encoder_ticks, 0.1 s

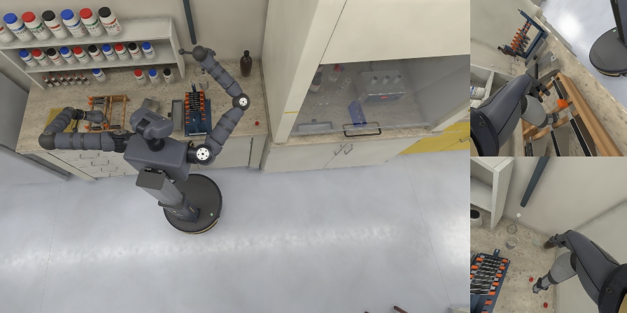R joints 107 28 -69 85 -109 98 -128, 599 -118 478, 0 0 -100, 100 0 0, 96, tips 15 -12 123, 21 106 124, 4 106 125, -13 107 122, -28 104 102. L joints 51 113 -86 97 149 -57 -126, 281 548 141, 23 6 -97, -25 97 0, 27, tips 15 -18 124, 15 -76 126, 6 -44 74, -10 -40 66, -22 -39 59. Torso joints 838. Base. Camera -382 -475 1690, 35 7 -93, 18 -98 -1
3260,2370,1257,3016,809,3167,593,96,15,-12,123,21,106,124,4,106,125,-13,107,122,-28,104,102,2625,3339,1074,3157,3748,1399,618,27,15,-18,124,15,-76,126,6,-44,74,-10,-40,66,-22,-39,59,838,0,0,2048

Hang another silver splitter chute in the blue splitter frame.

3260,2369,1257,3015,808,3167,593,96,15,-12,123,21,106,124,4,106,125,-13,107,122,-28,104,102,2631,3330,1057,3149,3754,1404,599,20,15,-22,124,15,-70,126,7,-44,74,-10,-40,66,-21,-39,59,838,0,0,2048
